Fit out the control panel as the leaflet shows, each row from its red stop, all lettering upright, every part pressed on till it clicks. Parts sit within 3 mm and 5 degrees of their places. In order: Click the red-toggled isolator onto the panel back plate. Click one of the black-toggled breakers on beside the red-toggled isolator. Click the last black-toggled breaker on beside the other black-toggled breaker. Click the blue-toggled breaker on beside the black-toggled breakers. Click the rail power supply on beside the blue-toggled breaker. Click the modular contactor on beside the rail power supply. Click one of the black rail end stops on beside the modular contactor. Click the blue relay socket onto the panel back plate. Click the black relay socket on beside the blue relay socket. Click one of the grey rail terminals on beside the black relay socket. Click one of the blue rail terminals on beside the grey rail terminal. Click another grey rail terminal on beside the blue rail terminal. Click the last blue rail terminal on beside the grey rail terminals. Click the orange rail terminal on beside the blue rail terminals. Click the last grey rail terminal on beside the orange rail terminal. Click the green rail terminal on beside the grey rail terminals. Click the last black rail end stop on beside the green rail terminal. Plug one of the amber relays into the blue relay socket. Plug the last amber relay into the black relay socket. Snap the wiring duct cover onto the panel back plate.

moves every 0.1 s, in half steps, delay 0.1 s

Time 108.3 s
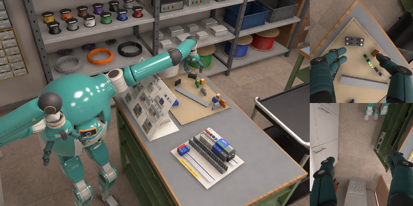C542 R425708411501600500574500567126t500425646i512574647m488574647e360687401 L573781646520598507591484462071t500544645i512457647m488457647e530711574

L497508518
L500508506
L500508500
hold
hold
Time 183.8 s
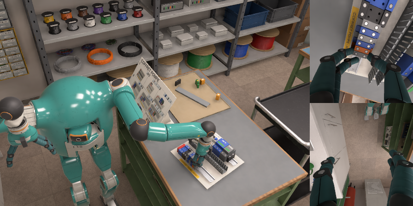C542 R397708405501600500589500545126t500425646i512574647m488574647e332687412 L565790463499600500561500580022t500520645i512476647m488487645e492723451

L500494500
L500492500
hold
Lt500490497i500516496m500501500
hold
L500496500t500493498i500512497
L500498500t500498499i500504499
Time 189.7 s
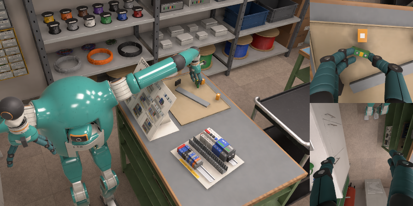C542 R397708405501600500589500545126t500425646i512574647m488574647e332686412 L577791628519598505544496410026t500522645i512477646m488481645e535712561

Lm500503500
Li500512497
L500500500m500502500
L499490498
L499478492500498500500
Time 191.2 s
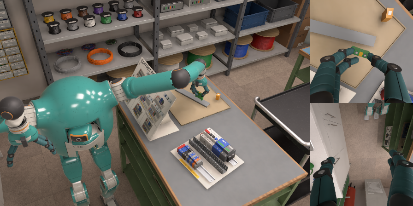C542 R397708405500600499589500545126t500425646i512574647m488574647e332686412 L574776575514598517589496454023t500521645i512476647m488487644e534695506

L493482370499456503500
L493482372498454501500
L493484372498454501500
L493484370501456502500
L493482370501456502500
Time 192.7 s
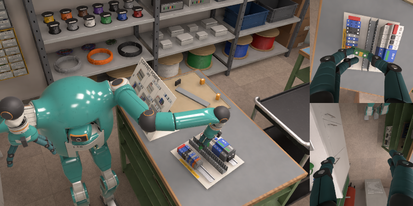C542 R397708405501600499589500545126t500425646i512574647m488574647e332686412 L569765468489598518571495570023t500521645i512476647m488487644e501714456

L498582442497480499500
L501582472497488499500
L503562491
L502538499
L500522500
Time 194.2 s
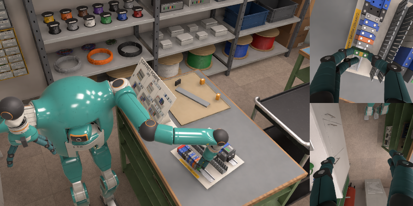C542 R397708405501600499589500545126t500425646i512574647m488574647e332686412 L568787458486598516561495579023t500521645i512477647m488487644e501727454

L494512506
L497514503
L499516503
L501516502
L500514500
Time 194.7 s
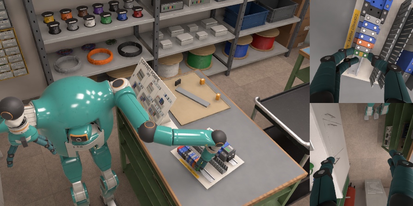C542 R397708405500600500589500545126t500425646i512574647m488574647e332686412 L567790460486598516561496579023t500521645i512477647m488487644e500728454

L500516500
L501518502
L501518502
hold
hold
L500510500t500490497i500512498
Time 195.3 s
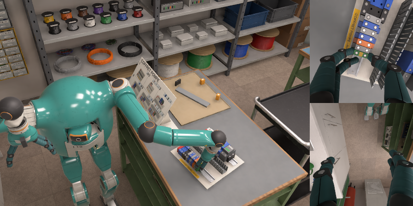C542 R397708405501600500589500545126t500425646i512574647m488574647e332686412 L567791460487598516561495579023t500521645i512477646m488487644e500729454

L500504500
L500498500499500503500
L500494500
hold
hold
hold
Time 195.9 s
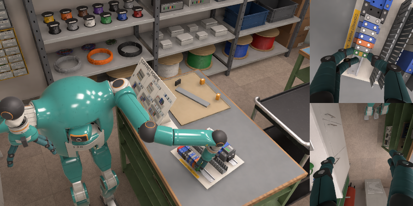C542 R397708405501600499589500545126t500425646i512574647m488574647e332686412 L567790460486598516561496580023t500521645i512476648m488487644e500728454

L500498500t500493497i500510497
L500500500t500497499i500503499
Lt500501500i500499500m500499500
L500496500t500502500i500498500m500498500
L500488500t500503500i500497500m500496500
L499476504t500500499i500500499m500499500
L495460531t500504500i500496500m500494501
L493450563499498498500t500513500i500489499m500483502
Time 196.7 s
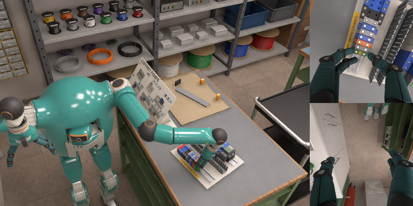C542 R397708405501600499589500545126t500425646i512574647m488574647e332686412 L567787460486598516561496579028t500524645i512473648m488484644e500727454

L490460598497498497500t500516500i500487499m500479502
L489482619497498497500t500513500m500482501
L488496630i500495500m500489501
L489502632499498498500e526488515
L487504633497498497500e534484520
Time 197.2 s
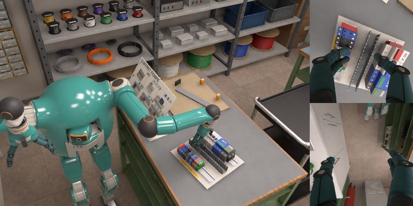C542 R397708405501600500589500545126t500425646i512574647m488574647e332686412 L563779490488598513559497581061t500539645i512461647m488463646e500721455

L486504631497500497500e542488526
L486504631499500496500e552490536
L488504630499498496500e559490544
L488504630e566490554
L487504633499498498500
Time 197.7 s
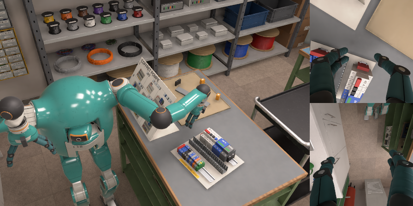C542 R397708405501600500589500545126t500425646i512574647m488574647e332686412 L559780526491599509558498582062t500540645i512460647m488461647e513717463

L487504633499498496500
L486504631497498497500
L488504630497498497500
L488504630499498496500
L488504630499498496500
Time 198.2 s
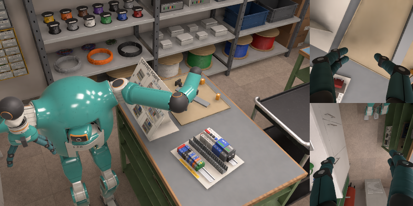C542 R397708405501600499589500545126t500425646i512574647m488574647e332686412 L555781562493600506556499583062t500540645i512460647m488461647e532714486

L486504631499498496500
L486504631499500496500
L486504631499498496500
L488504630497498497500
L488504630496498495500
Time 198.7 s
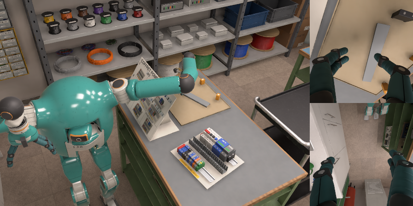C542 R397708405501600500589500545126t500425646i512574647m488574647e332687412 L551782598496600504555499584062t500540645i512460647m488461647e543713519

L488504622
L488506609499498496500
L491506587
L493508563501500497500
L497508537501500497500
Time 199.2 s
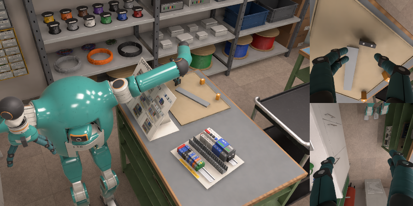C542 R397708405501600500589500545126t500425646i512574647m488574647e332686412 L548784627498600501554500584062t500540645i512460647m488461647e538712552

L499508517
L500508506
L501508502
L502506499
hold
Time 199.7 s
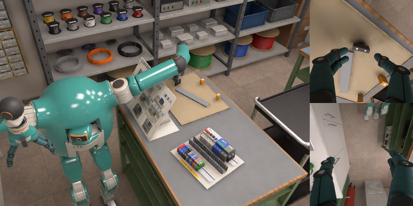C542 R397708405501600500589500545126t500425646i512574647m488574647e332686412 L548786631499600501554499584062t500540645i512460647m488461647e536712558

hold
hold
L499508498
L499516498500502500500
L500522500
L500524500
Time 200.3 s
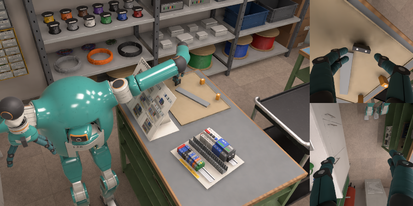C542 R397708405501600499589500545126t500425646i512574647m488574647e332686412 L548788630499600501555500584062t500540645i512460647m488461647e536712558

L500524500
L500520500t500496500i500504500m500504500
L501512502t500488500i500512500m500512500
L500506500i500512500m500512500
Lt500499500i500501500m500501500
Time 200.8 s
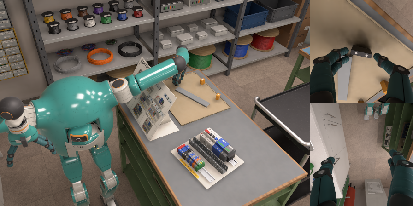C542 R397708405501600499589500545126t500425646i512574647m488574647e332686412 L548793631499600501555499584055t500536645i512464647m488465647e535713560

Lt500495499i500504499m500504499
Lt500489497i500509498m500507498
Lt500483496i500514497m500512497
hold
Lt500486497i500516497m500507499
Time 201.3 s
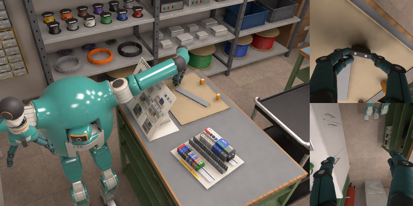C542 R397708405500600499589500545126t500425646i512574647m488574647e332686412 L548794631499600501555499584040t500529645i512468647m488476645e535713559

Li500518496
Li500519496m500503500
hold
L501490497
L501480491
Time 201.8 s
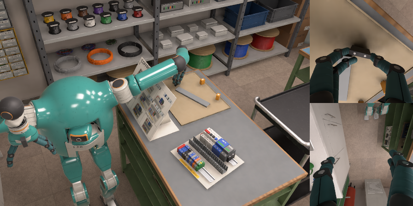C542 R397708405501600499589500545126t500425646i512574647m488574647e332686412 L548793631499600501555499584035t500527645i512467647m488483644e535713559

L505468463
L507460430500502500500
L511466399
L514480382498502501500
L515488373498504501500
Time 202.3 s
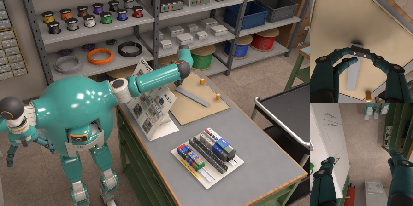C542 R397708405500600499589500545126t500425646i512574647m488574647e332686412 L550785616499600502556499583035t500527645i512467647m488484644e541712543

L515490373
L514490371498502501500
L515490373498502501500
L515492373499504503500
L515490373499504503500
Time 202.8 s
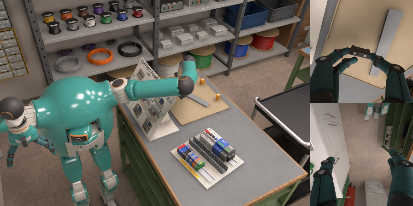C542 R397708405500600499589500545126t500425646i512574647m488574647e332686412 L554783585500600501557499582035t500527645i512467647m488484644e540711508

L515490373
L515490373498502501500
L514492371498504501500
L513492374498504501500
L515490373
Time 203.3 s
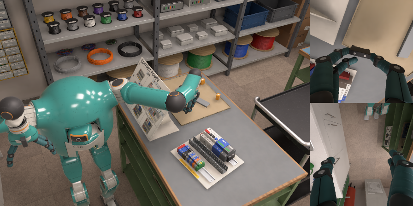C542 R397708405500600499589500545126t500425646i512574647m488574647e332686412 L558780550499600501560500580035t500527645i512467647m488484644e527710479

L515490373498502501500
L515492373498504501500
L515492373498504501500
L515490373498504501500
L515490373
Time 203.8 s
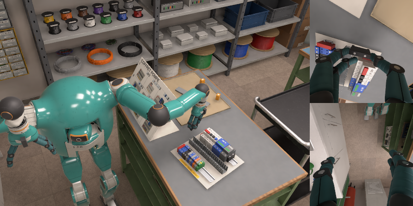C542 R397708405500600499589500545126t500425646i512574647m488574647e332686412 L563778512499600500562500578035t500527645i512467647m488484644e508712461

L515492373498502501500
L515492373498504501500
L513494374
L514498375499502498500
L514516388499502498500
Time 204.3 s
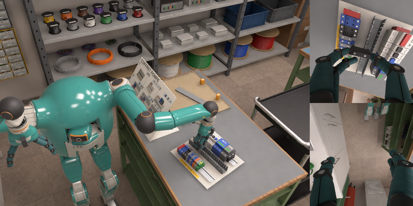C542 R397708405500600499589500545126t500425646i512574647m488574647e332686412 L567776480499600500565501576035t500527645i512467647m488484644e497715454

L510536404498502501500
L507546439498502501500
L505546469
L503534489
L501520497
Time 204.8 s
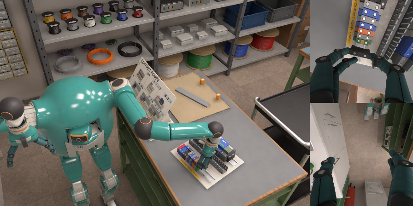C542 R397708405500600499589500545126t500425646i512574647m488574647e332686412 L570785455499600500566500575035t500527645i512467647m488484644e496723452

L500510500
L501510502
hold
hold
hold
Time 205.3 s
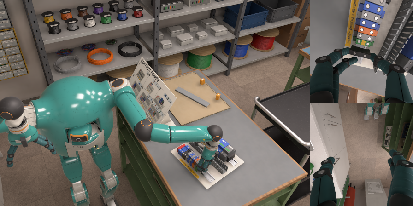C542 R397708405501600499589500545126t500425646i512574647m488574647e332686412 L571788455499600500566501575035t500527645i512467647m488484644e496725452

L496502506
L493506511
L493510511501500502500
L493512511
L496514508
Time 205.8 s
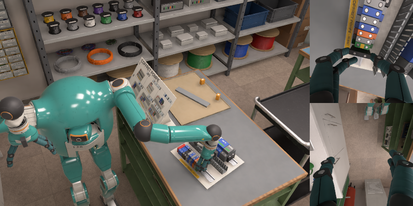C542 R397708405501600500589500545126t500425646i512574647m488574647e332686412 L570789456499600500566501575035t500527645i512467647m488484644e495725452

L499514503
L499514503
L499514503
L500514500
L500514500
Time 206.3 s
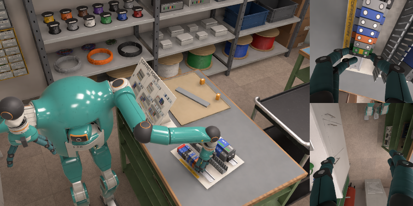C542 R397708405501600499589500545126t500425646i512574647m488574647e332686412 L569793458499600500566501575035t500527645i512467647m488484644e495727452

L498516501
hold
hold
hold
L501506502
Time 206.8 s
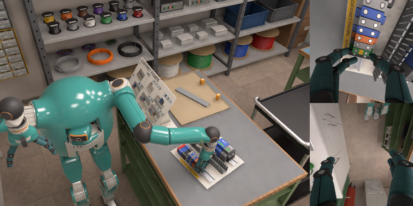C542 R397708405501600500589500545126t500425646i512574647m488574647e332687412 L569794458499600500566501575035t500527645i512466647m488484644e495727452

L501500502
L500496500
L500492500
hold
hold
